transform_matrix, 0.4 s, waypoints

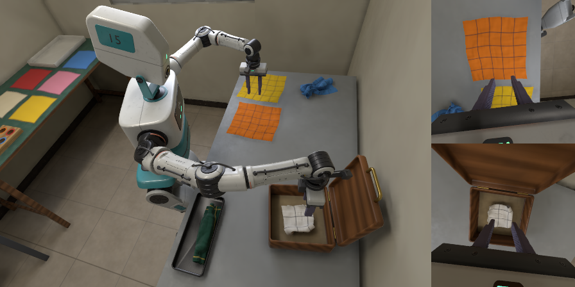R 590 -420 177, 0 0 -100, -17 -99 0, 48. L 489 262 137, 0 0 -100, -95 30 0, 45. Base. Camera 380 -800 1052, -9 63 -77, 99 -3 -15
right matrix: 0.986 -0.167 0.004 0.590 -0.167 -0.986 -0.003 -0.420 0.004 0.003 -1.000 0.177; gripper: 0.048
left matrix: -0.297 -0.955 0.004 0.489 -0.955 0.297 -0.001 0.262 0.000 -0.004 -1.000 0.137; gripper: 0.045
base: 0.000 0.000 0.000

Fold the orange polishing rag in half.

right matrix: 0.975 0.223 0.000 0.553 0.223 -0.975 0.000 -0.284 0.000 0.000 -1.000 0.177
left matrix: -0.297 -0.955 0.004 0.489 -0.955 0.297 -0.001 0.262 0.000 -0.004 -1.000 0.138
